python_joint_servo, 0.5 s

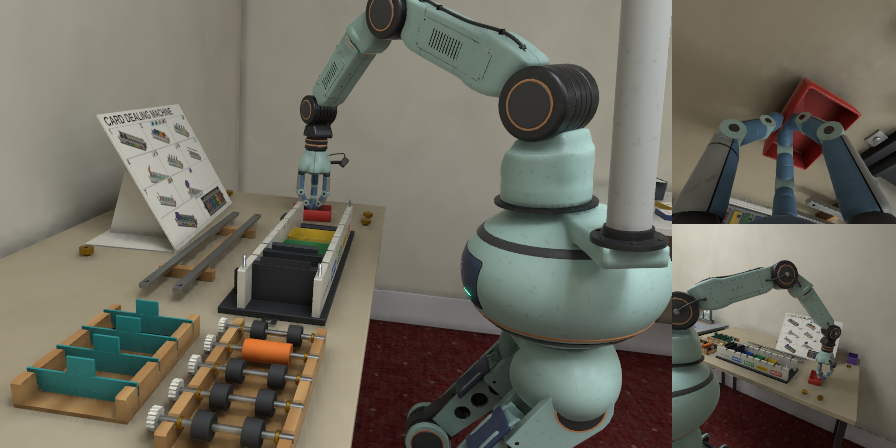R joints 44 55 74 8 45 -145, 416 -430 30, 0 -1 -100, -10 99 -1, 0, tips 0 -9 146, 5 4 146, -5 4 145. Torso joints 267. Base. Camera 215 891 368, 10 -96 -28, -99 -12 7
arm.servo_j([0.763, 0.960, 1.296, 0.140, 0.780, -2.530])
arm.gripper.move(0.000)
arm.move_thumb(0.000, -0.009, 0.146)
arm.move_index(0.005, 0.004, 0.146)
arm.move_middle(-0.005, 0.004, 0.145)
torso.move(0.267)
base.move(0.000, 0.000, 0.000)

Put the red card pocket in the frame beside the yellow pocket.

arm.servo_j([0.765, 0.870, 1.337, 0.134, 0.828, -2.524])
arm.gripper.move(0.019)
arm.move_thumb(0.000, 0.011, 0.134)
arm.move_index(-0.018, -0.011, 0.126)
arm.move_middle(0.017, -0.010, 0.126)
